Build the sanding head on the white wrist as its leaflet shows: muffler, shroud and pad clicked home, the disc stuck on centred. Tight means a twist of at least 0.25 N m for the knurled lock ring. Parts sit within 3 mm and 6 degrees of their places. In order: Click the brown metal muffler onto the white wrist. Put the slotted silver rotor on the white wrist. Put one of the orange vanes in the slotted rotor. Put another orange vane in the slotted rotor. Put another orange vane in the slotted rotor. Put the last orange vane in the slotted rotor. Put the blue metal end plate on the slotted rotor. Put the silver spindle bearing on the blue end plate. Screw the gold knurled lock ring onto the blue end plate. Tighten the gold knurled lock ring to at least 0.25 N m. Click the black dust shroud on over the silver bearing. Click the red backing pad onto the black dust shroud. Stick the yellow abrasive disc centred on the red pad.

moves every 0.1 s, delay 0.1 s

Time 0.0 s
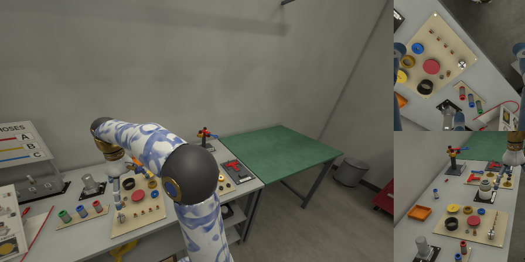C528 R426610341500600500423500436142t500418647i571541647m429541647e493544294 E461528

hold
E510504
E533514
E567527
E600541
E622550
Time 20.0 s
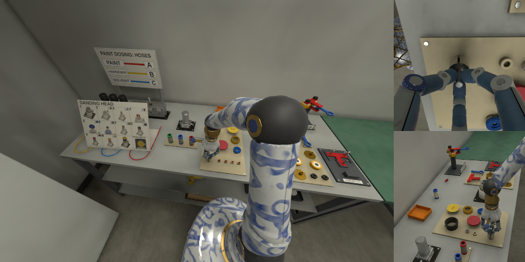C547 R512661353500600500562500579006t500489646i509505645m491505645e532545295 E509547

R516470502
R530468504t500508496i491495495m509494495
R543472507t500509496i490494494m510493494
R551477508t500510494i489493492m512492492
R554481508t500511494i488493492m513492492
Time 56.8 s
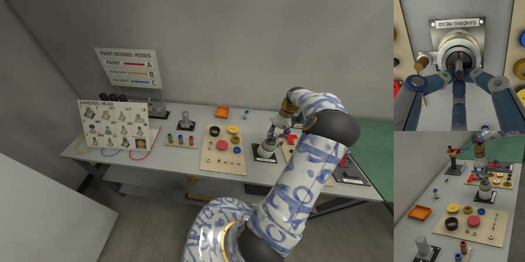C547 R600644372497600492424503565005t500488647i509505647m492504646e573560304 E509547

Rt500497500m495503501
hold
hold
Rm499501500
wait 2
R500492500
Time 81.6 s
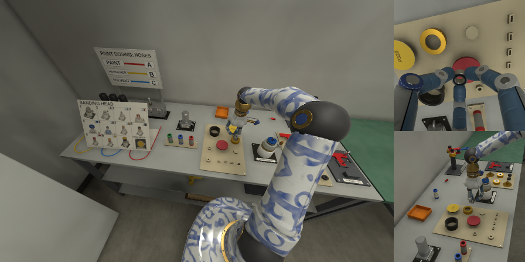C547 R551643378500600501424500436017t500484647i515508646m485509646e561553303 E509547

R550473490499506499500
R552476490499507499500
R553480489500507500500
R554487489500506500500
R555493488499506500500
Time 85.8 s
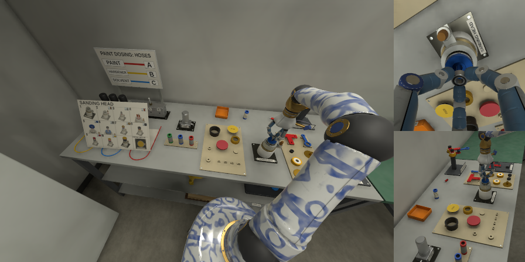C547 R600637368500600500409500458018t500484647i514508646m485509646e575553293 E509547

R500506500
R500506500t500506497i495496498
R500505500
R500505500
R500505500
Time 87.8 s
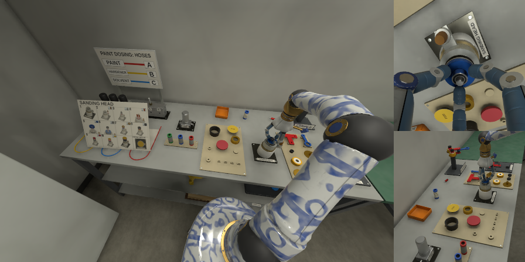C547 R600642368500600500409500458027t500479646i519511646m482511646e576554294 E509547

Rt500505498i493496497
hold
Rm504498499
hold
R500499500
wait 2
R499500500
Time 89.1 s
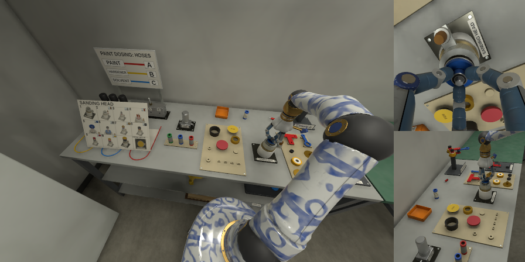C547 R599642368500600500409500458019t500482645i516508645m485508645e576554294 E509547

hold
Rm499501500
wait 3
R501501500t500499500
R501501499
hold
Ri499500500
hold
hold
R500499500t500496502i502502502m497502502
R500498501t500500501i498499500m502499500
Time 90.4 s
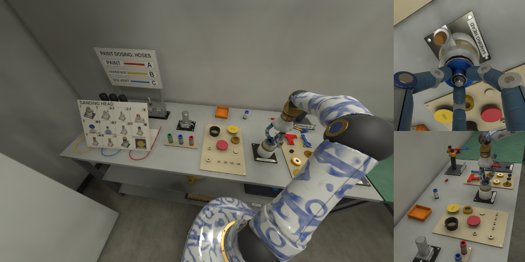C547 R600642368500600500409500458024t500479645i517510645m483510645e576554294 E509547

R500498501t500503499i496498498m505497498
Ri495497498
R500498500t500504499i496497499
Ri496498499
Rm503498499
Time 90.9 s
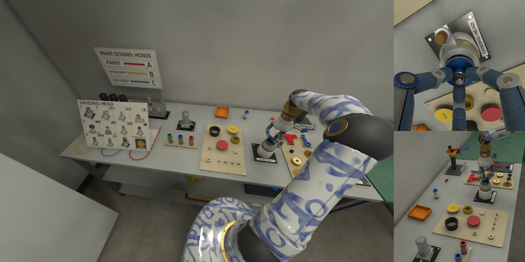C547 R600641368500600500409500458019t500482645i515508645m486508644e576554294 E509547

R500499500
R500500500t500501500i498499499m502499500
R499500500501500498500
R499501500502500497500
Ri497499499
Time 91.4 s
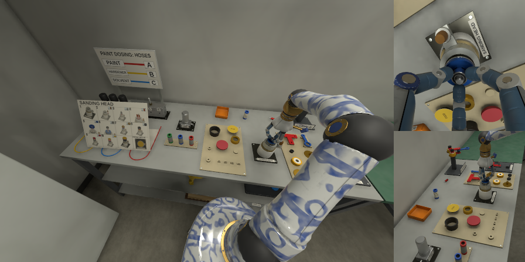C547 R599641368503600501409503458019t500482646i515509645m486508645e575553293 E509547

R500501500
Rm502500499
hold
hold
hold
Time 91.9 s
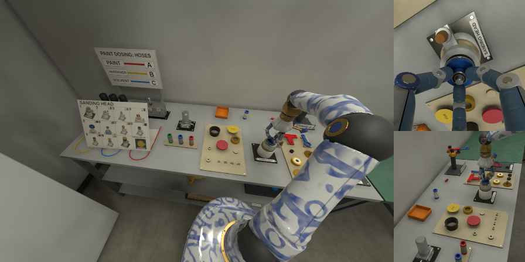C547 R599642368503600502409503458019t500482646i515509645m486508645e575553293 E509547

R500501500
Ri498499500m501499500
Rt500501500i499500500m501500500
Rt500499500i501500500m499500500
Rt500498500i502501500m499501500
Rt500497500i502501500m498501500
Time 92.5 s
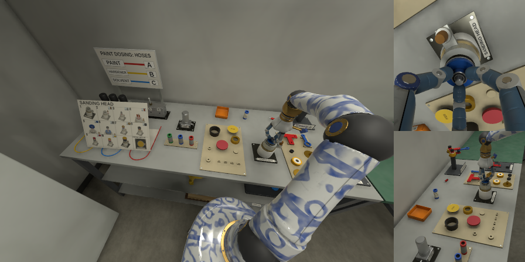C547 R599642368503600502409503458020t500481646i516509646m485508645e575553293 E509547

Rt500497500i503502500m497502500
Rt500497500i503502500
Ri503502500
Ri503502500
hold
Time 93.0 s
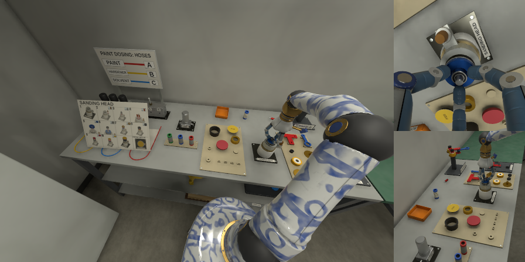C547 R599642368503600502409503458027t500477646i518511645m482510645e575553293 E509547

Ri501501500
Ri499500500
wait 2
R500491500
R499482501t500497500i503501500m497502500
R490479505t500491501i509504501m491505501
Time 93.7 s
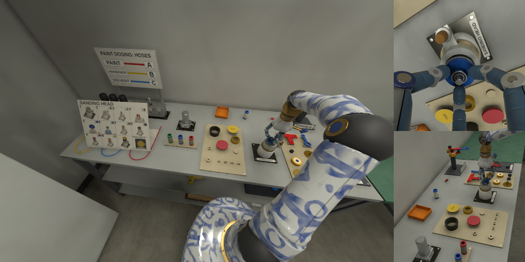C547 R599640368503600502409503458028t500477646i519512645m482510645e574552292 E509547

R479483512t500485501i514507501m486508501
R469498517499500501500t500484501i515509501m484509501
R464514521
R463523522t500494500
R462524521m497502500
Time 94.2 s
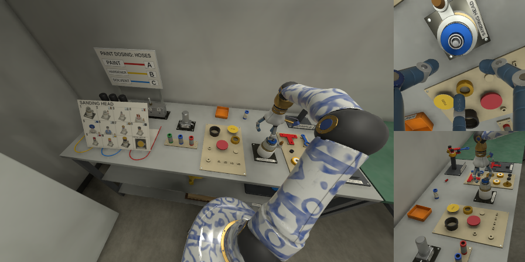C547 R588637375502600501409502458064t500459647i535520646m466520646e571553297 E509547

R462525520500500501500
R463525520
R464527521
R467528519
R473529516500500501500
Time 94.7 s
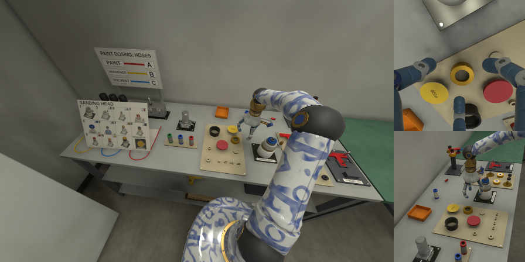C547 R566652386501600500409501458070t500457647i537521646m463521646e565562311 E509547

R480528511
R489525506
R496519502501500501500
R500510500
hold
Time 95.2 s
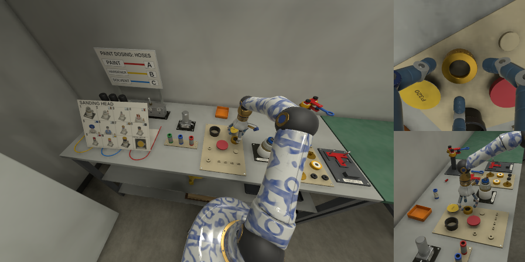C547 R559664391500600500409500458070t500457647i537521646m463521646e564567317 E509547

hold
hold
R500495500500507500500
R500491499500513500500
R499487495500516500500
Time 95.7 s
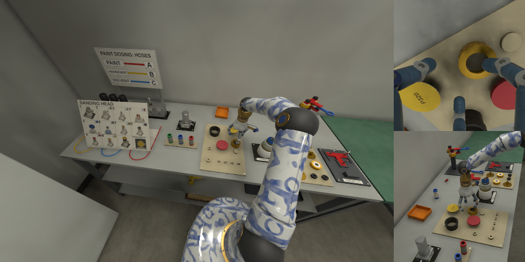C547 R559664390500600500407500464070t500457647i537521646m463521646e563566316 E509547

R499485491500517500500
R498490486500517500500
R497499483499516500500
R497507487499516500500
R499512492500516500500
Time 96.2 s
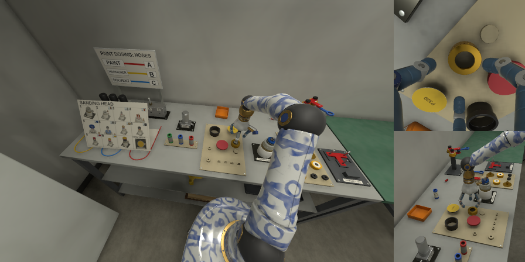C547 R558660384500600500400500494070t500457647i537521646m463521646e561560312 E509547

R500512497500516500500
R500509499500515500500
R500505500500510500500
hold
hold
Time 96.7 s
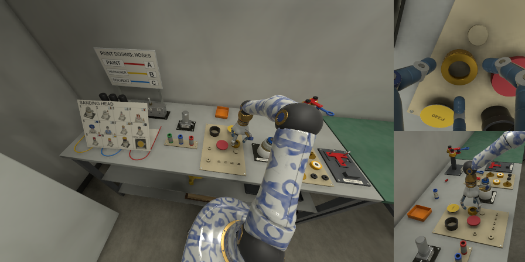C547 R557665383500600500401500517070t500457647i537521646m463521646e559561313 E509547

hold
R500507500t500503500i498499500m502499500
R500515500t500504499i496497499m504498499
R500516500t500502500i499499500m502499500
R499511500t500503500i496498500m504498500
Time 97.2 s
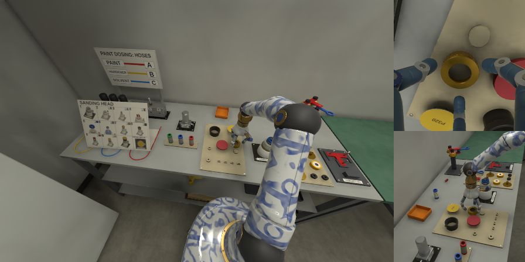C547 R558668383500600500402500517066t500459647i535521646m464521646e560562314 E509547

R499505500t500500501i501500501m500500501
Rt500499500
hold
R500500499t500507500i495497500m505497500
Rt500512500i490495500m509494500
Rt500504499i495497499m505497499
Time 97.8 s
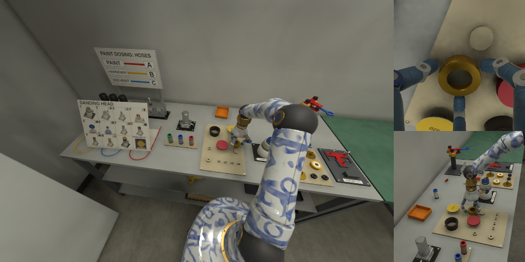C547 R557671383500600500402500517062t500461647i534519647m467519647e560563315 E509547

Rt500506498i491495497m510494497
Rt500510496i486492494m515491494
hold
Ri487493496
hold
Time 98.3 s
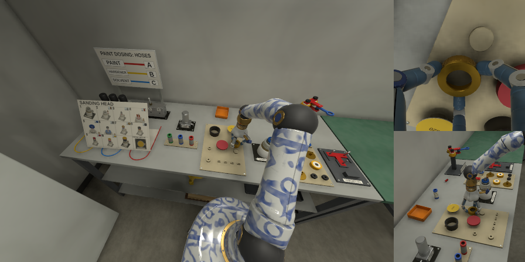C547 R557671383500600500402500517053t500465646i530517646m470517646e560563315 E509547

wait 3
R500499500
hold
hold
R500489500t500515495i482489493m519489492
R501479500t500516495i481489493m520488492
R507468497500495500500i481489492
R515462494500491500500
R524459491499489500500
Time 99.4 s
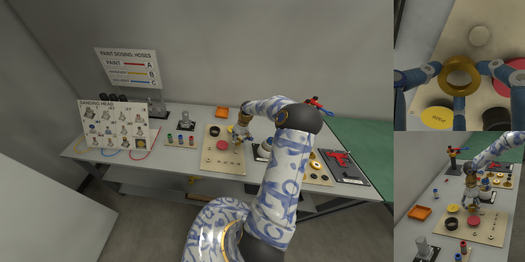C547 R558664382500600500401500515052t500466646i530516646m471517646e560560312 E509547

R529460489499488500500
R533461488500488500500
R534463488500488501500
R535465488499488500500
R536466487499488500500
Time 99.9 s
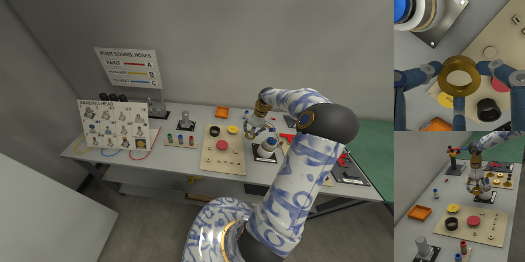C547 R576641377500600501400500491052t500466646i529516646m470517646e565552299 E509547

R539470485499489500500
R540476485500489500500
R538489486500488500500
R533502488500488500500
R521512493500489500500
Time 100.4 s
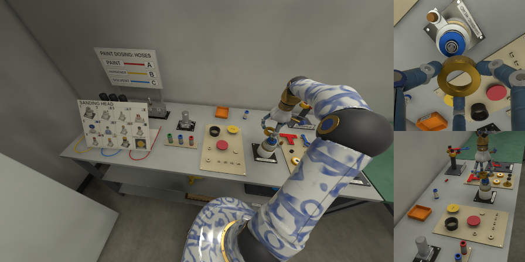C547 R594629370500600500404500471052t500466646i529516646m470517646e570551294 E509547

R509515497500489499500
R501510499499493499500
hold
hold
hold
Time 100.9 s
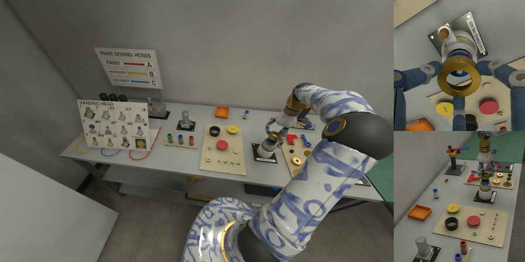C547 R600635368500600499409500458052t500466646i529516646m470517646e574553293 E509547

R500502500i482488493
R500504500
R500505499
R500505499
R500505500
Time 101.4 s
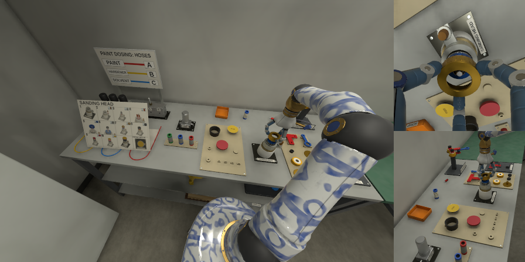C547 R600637368500600499409500458052t500466646i530516646m471517646e574553294 E509547

R500505500
R499505500
R499505499
R500505500
R501504500
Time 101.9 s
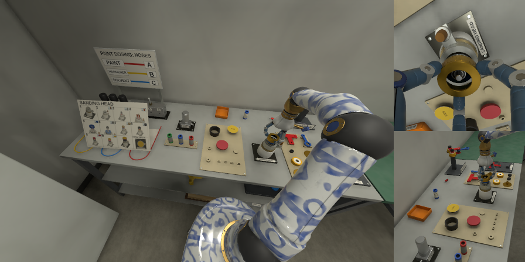C547 R599640368500600499409500458052t500466646i530516646m471517646e575554294 E509547

R500504500
R500504500
R500504500
R500504500
R500504499
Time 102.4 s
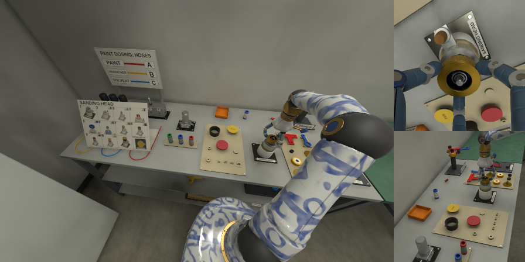C547 R599642368500600499409500458052t500466646i530516646m471517646e575554295 E509547

R500504499
R500502500
hold
hold
R500500500500521500500
R500501500500543500500
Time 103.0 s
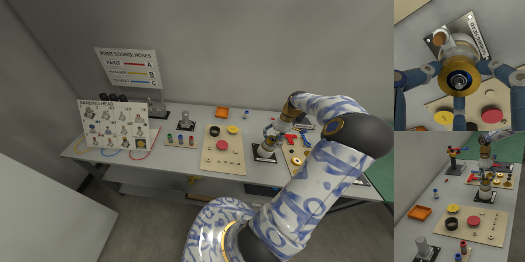C547 R600643368500600500408500461052t500466646i530516646m471517646e575554295 E509547

R500501500500552500500i480489492m519486492
R500500500499553500500
R500500500499553500500
R500500500500553500500
R500500500500553500500
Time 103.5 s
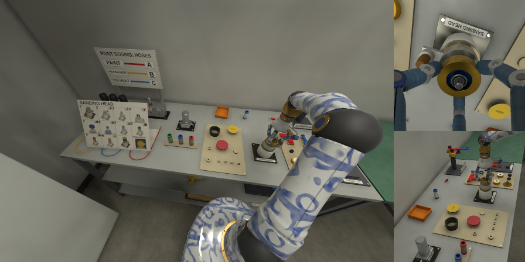C547 R600644368500600499410500543052t500466646i530516646m471517646e570553297 E509547

R500500500500553500500
R500500500500552500500
R500500500500552500500
R500500500500553500500
R500500500500553499500
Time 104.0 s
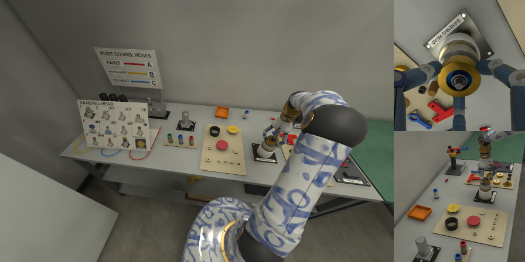C547 R600644368500600500485500599052t500466646i530516646m471516646e565553300 E509547

R499500500500553499500
R499500500500552500500
R500500500500552500500
R500500500500553500500
R499500500501553499500
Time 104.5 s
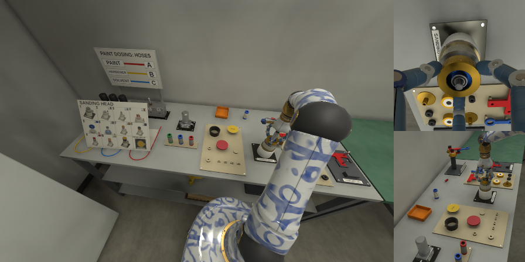C547 R600644368500600499579501561052t500466646i529516646m470516646e560553304 E509547

R499500500500553499500
R499500500500553499500
R499500500500553499500
R499500500501553499500
R500500500500552500500
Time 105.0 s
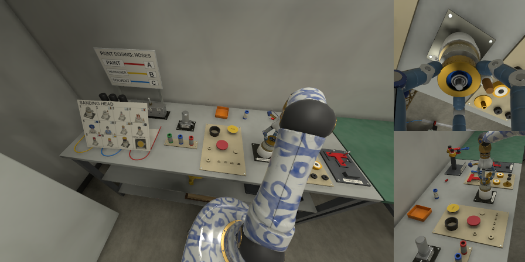C547 R599644368500600499595500469052t500466646i529516646m471517646e554554306 E509547

R499500500500553500500
R499500501500553499500t500512496i486491495m515490494
R499500501500553499500t500504499i495497499m505496499
R499500501500549499500t500499500i500501500m499500500e493502504
R500500500500531499500t500498500i500501500m499500500
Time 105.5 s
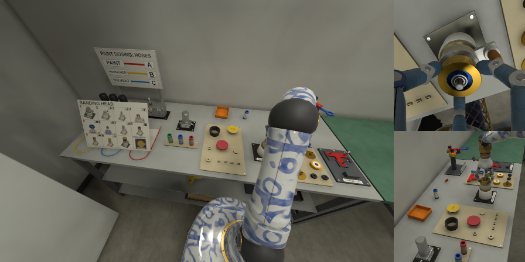C547 R599644368499600500537500407053t500466646i530516646m471517646e551555309 E509547

R500500500500512499500t500498500i501500500m498500500
Rt500498500i501501500m498500500
Rt500497500i502501500m497501500
R500500500500496500500t500498500i502501499
R500500500500476501500
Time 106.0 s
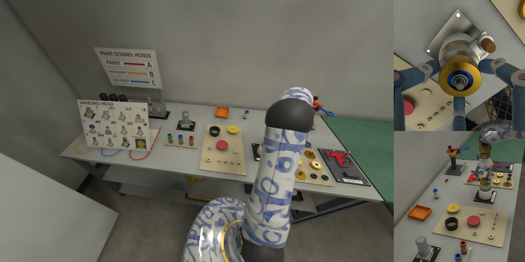C547 R599644368500600500510500400059t500463646i533518647m468518647e549555310 E509547

R500500500500456501500t500499500i501501500
R501500499500446500500
R501500499500443500500m499501500
R500499500500443500500i500501500
R500499500500443501500
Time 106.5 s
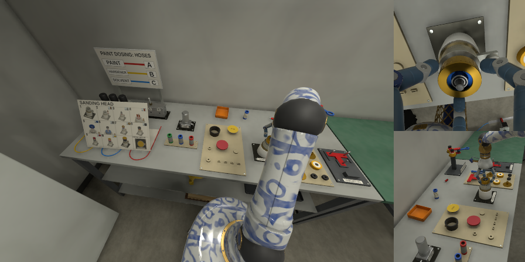C547 R600644368500600500575500433063t500461646i535519646m466519647e554554307 E509547

R500500500500443501500
R500500500500443500500
R500500500500444500500
R500500500500444501500
R500500500499444501500
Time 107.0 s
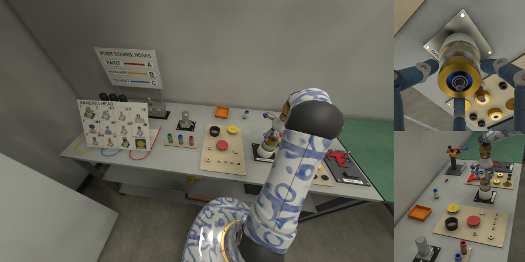C547 R599644368500600500595500532064t500461646i535520646m466520647e559553304 E509547

R500500500500444500500
R500500500500443500500
R500500500500443501500
R500500500499444501500
R500500500500443500500
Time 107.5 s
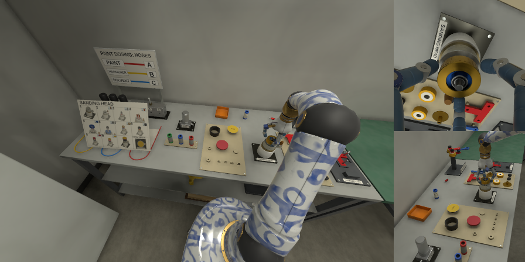C547 R599644368500600500521500598064t500461646i535520646m466520647e564553301 E509547

R500500500500443500500
R500500500500443501500
R500500500500444501500
R500499500500444500500
R500499499500444500500
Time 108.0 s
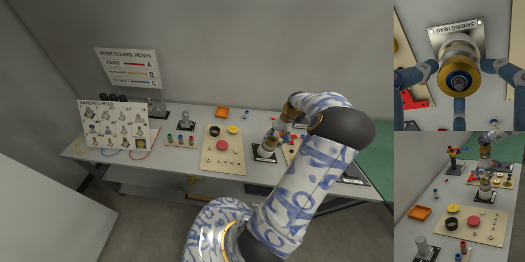C547 R599644368500600500425500567064t500461646i535520646m466520647e569553298 E509547

R500500500500443500500
R500500500500443501500
R500500500500444501500t500502500i498499500m502498500
R500500499500443500500t500508500i493496500m507496500
R500500500500447500500t500502500i499499500m501499500
